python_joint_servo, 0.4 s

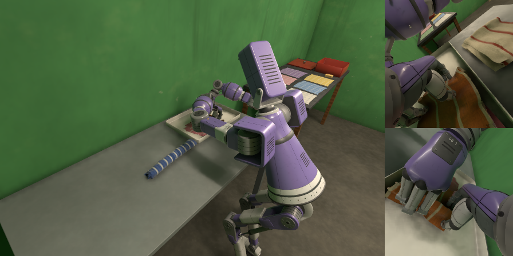R joints 91 39 -44 62 93 -87 -68, 594 -232 872, 0 1 -100, 14 99 1, 44, tips 15 18 124, 21 77 125, 4 78 125, -13 78 122. L joints 108 -6 -85 60 97 -57 -35, 501 -220 871, 0 0 -100, 7 100 0, 36, tips 15 -23 124, 21 -72 125, 4 -76 125, -12 -71 122. Torso joints 375. Base. Camera -218 939 1702, 52 -65 -56, -76 -65 5
right.servo_j([1.586, 0.677, -0.776, 1.090, 1.618, -1.518, -1.194])
right.gripper.move(0.044)
right.move_thumb(0.015, 0.018, 0.124)
right.move_index(0.021, 0.077, 0.125)
right.move_middle(0.004, 0.078, 0.125)
right.move_ring(-0.013, 0.078, 0.122)
left.servo_j([1.893, -0.097, -1.486, 1.049, 1.693, -0.999, -0.606])
left.gripper.move(0.036)
left.move_thumb(0.015, -0.023, 0.124)
left.move_index(0.021, -0.072, 0.125)
left.move_middle(0.004, -0.076, 0.125)
left.move_ring(-0.012, -0.071, 0.122)
torso.move(0.375)
base.move(0.000, 0.000, 0.000)

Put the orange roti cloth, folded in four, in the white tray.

right.servo_j([1.575, 0.673, -0.776, 1.084, 1.614, -1.507, -1.204])
right.move_thumb(0.015, 0.017, 0.124)
right.move_index(0.021, 0.076, 0.126)
right.move_middle(0.004, 0.077, 0.125)
right.move_ring(-0.013, 0.077, 0.122)
left.servo_j([1.881, -0.099, -1.488, 1.042, 1.687, -0.992, -0.613])
left.gripper.move(0.011)
left.move_thumb(0.016, -0.041, 0.120)
left.move_index(0.021, -0.060, 0.123)
left.move_middle(0.004, -0.069, 0.124)
left.move_ring(-0.012, -0.068, 0.122)
